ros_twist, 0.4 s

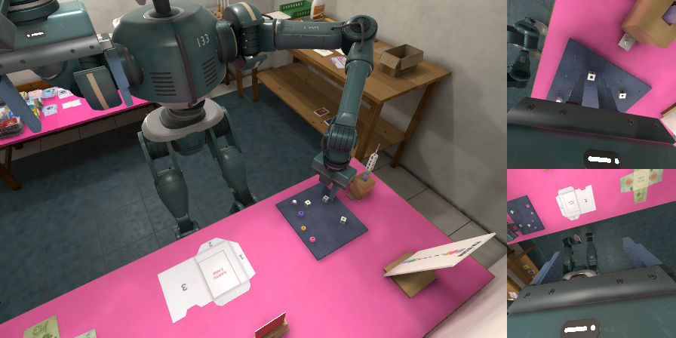R 416 -220 487, 0 0 -100, 0 -100 0, 110. L 459 267 49, 0 1 -100, 95 30 0, 24. Base. Camera 817 -159 702, -61 31 -73, 47 88 -3

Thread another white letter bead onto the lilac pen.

right_twist: {linear: {x: 0.000, y: 0.000, z: 0.000}, angular: {x: 0.00, y: 0.00, z: 0.00}}
right_gripper: {position: 0.110}
left_twist: {linear: {x: -0.001, y: -0.002, z: -0.012}, angular: {x: 0.00, y: 0.00, z: 0.00}}
left_gripper: {position: 0.024}
cmd_vel: {linear: {x: 0.000, y: 0.000}, angular: {z: 0.000}}
